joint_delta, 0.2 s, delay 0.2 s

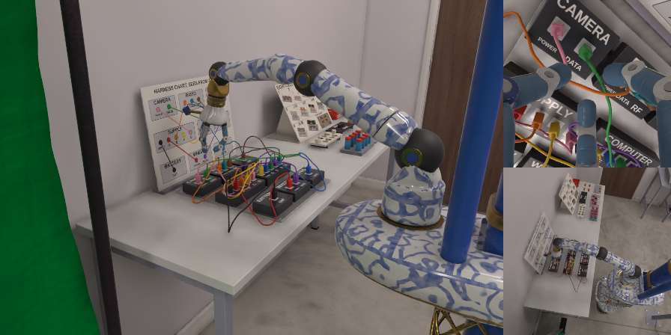R joints 6 58 0 41 5 71 74, 733 -51 956, 18 6 -98, 15 -99 -3, 31, tips 0 -24 147, 21 12 146, -21 12 146. Torso joints 509. Base. Camera -92 1018 1375, 49 -80 -34, -85 -52 0

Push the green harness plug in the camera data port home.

R513501523583497389395501t500500500i501500500m500500500 B500500500
